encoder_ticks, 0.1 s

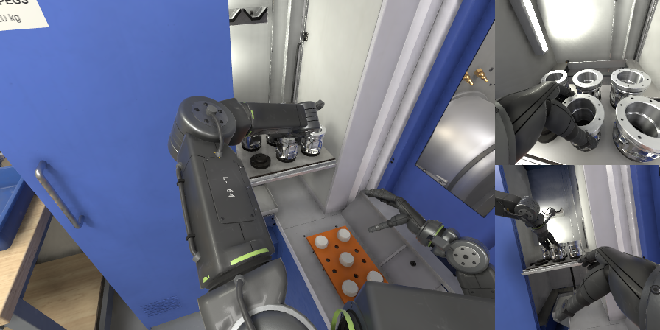R joints 0 13 -14 124 53 -43 21, 467 -19 967, 18 88 -43, 91 2 42, 81, tips 13 -10 103, 18 89 104, 3 90 105, -11 90 102, -24 88 86. L joints 112 33 -123 86 -118 63 -46, 684 209 1029, 43 -27 -86, -52 -85 1, 68, tips 12 2 105, 18 -83 106, 2 -75 105, -10 -75 102, -23 -75 92. Torso joints 711. Base. Camera 5 220 1478, 75 14 -64, 17 -99 -2
2053,2194,1894,3459,2649,1561,2285,81,13,-10,103,18,89,104,3,90,105,-11,90,102,-24,88,86,3325,2421,649,3027,702,2762,1522,68,12,2,105,18,-83,106,2,-75,105,-10,-75,102,-23,-75,92,711,0,0,2048

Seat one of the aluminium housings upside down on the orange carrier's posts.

2096,2177,1883,3452,2708,1658,2348,81,13,-10,103,18,89,104,3,90,105,-11,90,102,-24,88,86,3354,2429,654,3062,711,2790,1526,53,15,-47,99,17,-56,107,4,-57,102,-10,-75,102,-23,-76,92,711,0,0,2048
